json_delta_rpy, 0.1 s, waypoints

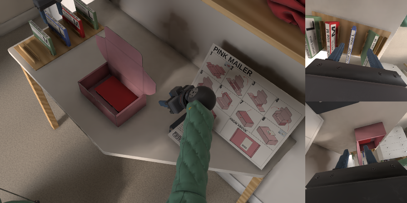R 842 -202 175, -5 71 -71, -100 -7 0, 45. L 753 468 176, 0 -1 -100, -100 -5 0, 70. Base. Camera 347 -704 1185, 36 43 -82, 76 -65 0

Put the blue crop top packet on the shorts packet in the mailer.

{"right": {"position": {"x": -0.2, "y": -0.2, "z": -0.1}, "rotation": {"roll": 0.0, "pitch": -0.2, "yaw": 0.1}}, "left": {"position": {"x": 13.6, "y": 42.9, "z": -2.2}, "rotation": {"roll": 0.4, "pitch": -0.1, "yaw": 0.0}}}
